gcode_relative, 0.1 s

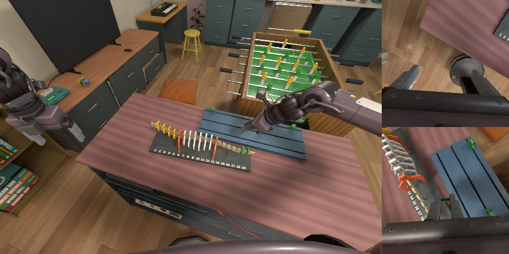R 535 -289 163, 38 37 -85, 70 -71 0, 17. L 472 366 266, 0 0 -100, 0 -100 0, 110. Base. Head -7 50. Camera 132 -9 677, 64 -7 -77, -11 -99 0

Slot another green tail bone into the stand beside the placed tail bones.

T1 G91 G1 X-10.1 Y6.0 Z0.1 A0.0 B0.1 C4.4 S0.0
